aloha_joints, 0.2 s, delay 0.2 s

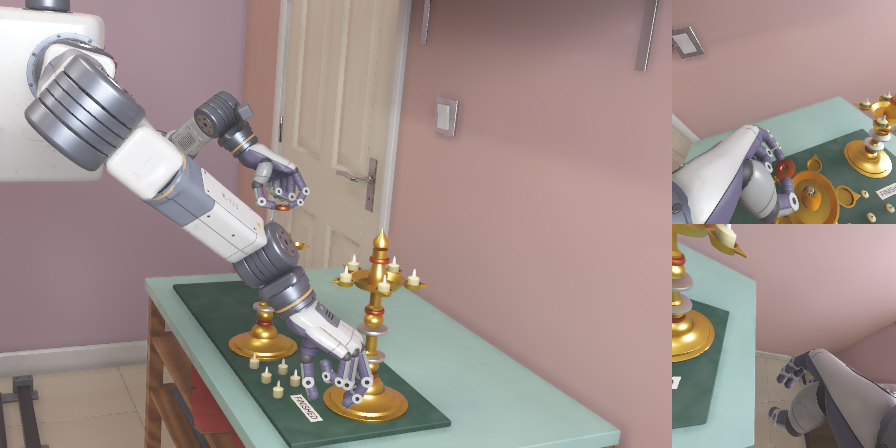R joints 79 98 -118 116 24 -40 87, 378 -521 933, 0 0 -100, 86 -50 0, 34, tips 15 22 124, 24 71 125, 6 72 126, -10 40 66, -21 39 60. L joints 47 21 -62 123 24 -88 86, 470 -51 1078, 1 -44 -90, -100 -2 -1, 14, tips 17 -26 107, 18 -66 108, 7 -45 62, -10 -43 56, -22 -42 51. Torso joints 824. Base. Camera -83 -1474 1440, 41 88 -24, 91 -40 8
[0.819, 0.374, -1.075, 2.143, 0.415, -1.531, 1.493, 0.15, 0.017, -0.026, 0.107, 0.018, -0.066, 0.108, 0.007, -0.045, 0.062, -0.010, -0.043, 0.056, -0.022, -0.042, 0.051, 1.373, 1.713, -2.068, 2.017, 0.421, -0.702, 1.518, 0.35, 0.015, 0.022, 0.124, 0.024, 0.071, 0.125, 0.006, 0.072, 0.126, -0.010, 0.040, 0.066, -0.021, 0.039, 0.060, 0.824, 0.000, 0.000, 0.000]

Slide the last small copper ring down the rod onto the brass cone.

[0.817, 0.295, -1.122, 2.170, 0.369, -1.607, 1.537, 0.00, 0.017, -0.029, 0.105, 0.019, -0.059, 0.105, 0.007, -0.045, 0.062, -0.010, -0.043, 0.056, -0.021, -0.041, 0.052, 1.372, 1.711, -2.070, 2.016, 0.416, -0.701, 1.524, 0.35, 0.015, 0.022, 0.125, 0.024, 0.072, 0.125, 0.006, 0.072, 0.126, -0.010, 0.040, 0.066, -0.021, 0.039, 0.060, 0.826, 0.000, 0.000, 0.000]
